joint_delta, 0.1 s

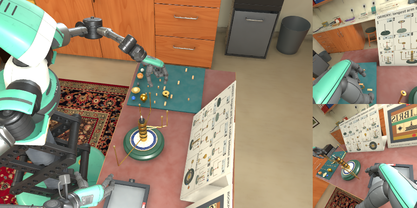R joints 107 134 -106 128 -45 59 -172, 296 -336 924, -8 88 -48, 96 -5 -27, 96, tips 15 -12 123, 21 106 124, 4 106 125, -13 107 122, -28 104 102. L joints 70 49 -56 119 46 -79 79, 549 106 923, 8 -33 -94, -98 -21 -1, 30, tips 15 -15 125, 15 -77 126, 6 -44 74, -10 -40 66, -21 -39 60. Torso joints 188. Base. Camera 493 -870 1869, 3 67 -74, 100 -7 -2

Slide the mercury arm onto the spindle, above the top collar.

R500499499500500500500500t500500500i500500500r500500500 L451526488491430523576499t500500500i500500500m499500500r500500500l500500501 B500500500
